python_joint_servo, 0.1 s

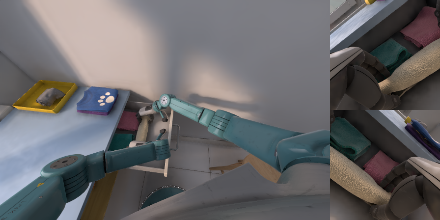R joints 50 14 -50 56 77 -45 -52, 566 -38 618, -1 18 -98, 44 88 16, 40, tips 15 19 124, 21 75 125, 4 75 125. L joints 58 -1 -102 80 20 -113 156, 415 34 619, 19 4 -98, -44 -89 -12, 40, tips 15 -19 124, 21 -75 125, 4 -74 125. Torso joints 205. Base. Head -20 54. Camera 181 -25 1247, 55 -20 -81, -34 -94 0
right.servo_j([0.880, 0.237, -0.874, 0.980, 1.336, -0.792, -0.913])
right.gripper.move(0.040)
right.move_thumb(0.015, 0.019, 0.124)
right.move_index(0.021, 0.075, 0.125)
right.move_middle(0.004, 0.075, 0.125)
left.servo_j([1.008, -0.024, -1.775, 1.393, 0.356, -1.966, 2.721])
left.gripper.move(0.040)
left.move_thumb(0.015, -0.019, 0.124)
left.move_index(0.021, -0.075, 0.125)
left.move_middle(0.004, -0.074, 0.125)
torso.move(0.205)
base.move(0.000, 0.000, 0.000)
head.move(-0.351, 0.951)

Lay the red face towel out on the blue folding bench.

right.servo_j([0.900, 0.242, -0.905, 0.997, 1.280, -0.818, -0.830])
right.gripper.move(0.041)
right.move_middle(0.004, 0.075, 0.126)
left.servo_j([1.007, -0.007, -1.760, 1.422, 0.361, -1.952, 2.724])
